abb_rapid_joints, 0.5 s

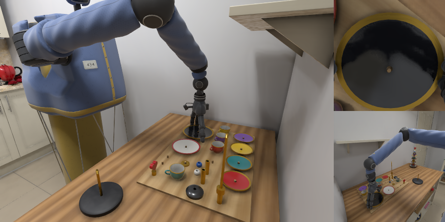R joints 104 -5 -116 99 -61 9 66, 622 227 27, 0 0 -100, -59 81 0, 152, tips 0 -94 175, 15 90 177, -15 91 177. Torso joints 663. Base. Camera 954 -623 475, -50 79 -35, 85 53 -1
MoveAbsJ [103.7,-4.8,-116.4,98.8,-60.8,9.3,66.5], vmax, fine, tool0;
g_MoveTo 152.3;
Set_thumb [0.0,-94.0,175.2];
Set_index [15.2,90.3,177.2];
Set_middle [-15.2,90.7,176.9];
Set_torso [663.0];
Set_base [0.0,0.0,0.0];

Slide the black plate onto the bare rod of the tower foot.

MoveAbsJ [105.9,-4.2,-115.4,100.2,-61.2,10.9,67.2], vmax, fine, tool0;
g_MoveTo 147.2;
Set_thumb [0.0,-78.7,181.0];
Set_index [15.2,77.5,181.1];
Set_middle [-15.2,77.5,181.0];
Set_base [0.0,0.1,0.0];
